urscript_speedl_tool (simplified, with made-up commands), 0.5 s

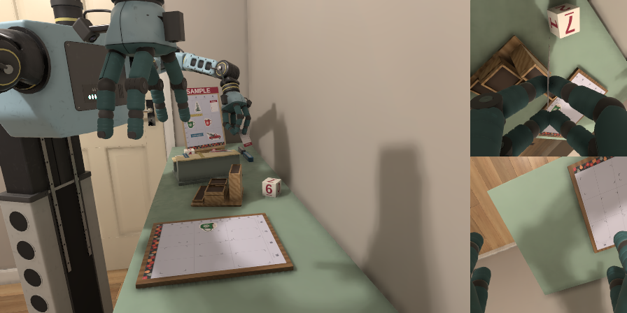R -111 44 373, 0 100 0, 24 0 97, 112, tips 19 -66 131, 19 66 131, -19 66 131, -19 -66 131. L 7 163 945, 15 88 -46, 69 -42 -59, 0, tips 19 5 130, 19 -6 131, -19 -4 131, -19 7 131. Base. Camera 367, -1 26 97, 100 3 0

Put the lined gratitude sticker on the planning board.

right: speedl(in_tool([0.000, 0.000, 0.000, 0.00, 0.00, 0.00]), a=5)
right: rq_move(0)
right: set_thumb([0.000, 0.000, 0.000])
right: set_index([0.000, 0.000, 0.000])
right: set_middle([0.000, 0.000, 0.000])
right: set_ring([0.000, 0.000, 0.000])
left: speedl(in_tool([-0.118, 0.160, 0.130, 0.00, 0.18, -0.44]), a=5)
left: rq_move(255)
left: set_thumb([0.000, 0.000, 0.000])
left: set_index([0.000, 0.000, 0.000])
left: set_middle([0.000, 0.000, 0.000])
left: set_ring([0.000, 0.000, 0.000])
set_base([0.000, 0.000, 0.000])
